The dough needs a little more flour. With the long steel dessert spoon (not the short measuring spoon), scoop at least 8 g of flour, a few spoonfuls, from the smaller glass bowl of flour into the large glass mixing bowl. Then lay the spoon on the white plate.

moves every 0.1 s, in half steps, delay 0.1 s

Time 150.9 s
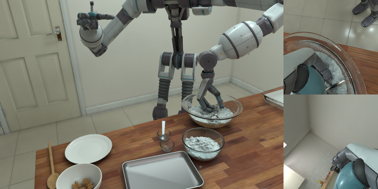C526 R451533524577492437436490424119t521486652i530630654m506630655e413601675 L589646506560572464571432482013t522459653i530425655m506425655e668528524

Lm500499500
Li500499500
hold
Lm500499500
Li500499500
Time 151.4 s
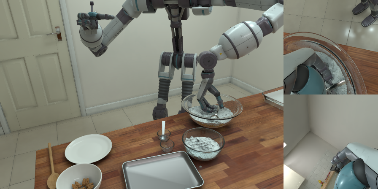C526 R451533524577492437436490424119t521486652i530630654m506630655e413601675 L589646506560572464571432482013t522459653i530425655m506425655e668528524

L500502500
Li501500499
hold
hold
hold
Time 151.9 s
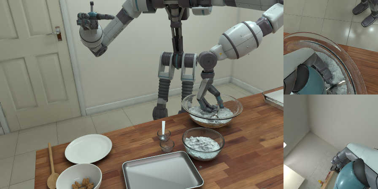C526 R451533524577492437436490424119t521486652i530630654m506630655e413601675 L589646506560572464571432482012t522459653i530426654m506425654e667528524

Li500498501
Li499498501m499499500
hold
hold
hold
